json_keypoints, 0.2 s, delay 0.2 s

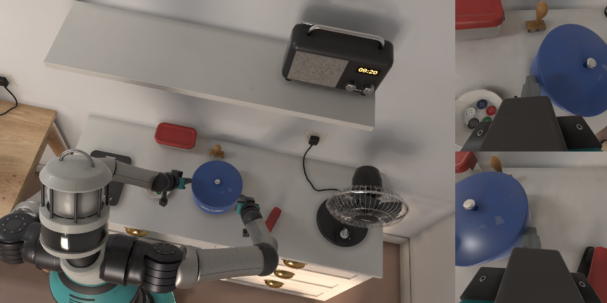R 436 -366 50, 64 19 -75, 9 -98 -17, 0. L 461 -148 56, 47 -36 -81, -22 -93 29, 0. Camera -179 -292 1566, 47 1 -88, 18 -98 8
{"right": {"points": [359.7, -388.7, 139.9, 435.2, -356.3, 51.8, 437.0, -376.0, 48.5]}, "left": {"points": [405.4, -105.0, 152.6, 459.3, -157.4, 58.5, 463.7, -138.8, 52.8]}}

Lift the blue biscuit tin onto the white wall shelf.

{"right": {"points": [360.7, -384.4, 173.2, 436.2, -351.1, 85.5, 438.2, -371.1, 82.0]}, "left": {"points": [404.2, -110.0, 186.4, 457.8, -163.2, 92.6, 462.4, -144.6, 86.8]}}
